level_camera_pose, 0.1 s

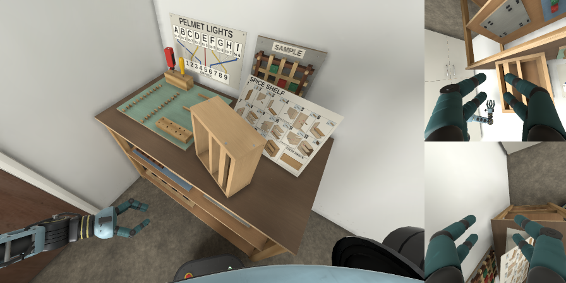R 614 300 288, 31 91 26, -61 40 -68, 62, tips 19 -39 131, 19 39 131, -19 39 131, -19 -39 131. L -225 593 155, 86 40 30, -26 -15 95, 29, tips 19 23 131, 19 -23 131, -19 -23 131, -19 22 131. Base. Head -10 52. Camera 701, 0 79 62, 100 0 0
R654575322531591526439540432062t500500500i500500500m500500500r500500500 L444648289586540530474485595029t500500500i500500500m500500500r500500500 B500500500 E500500

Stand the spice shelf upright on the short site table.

L454648302589533531472485595029 E499500
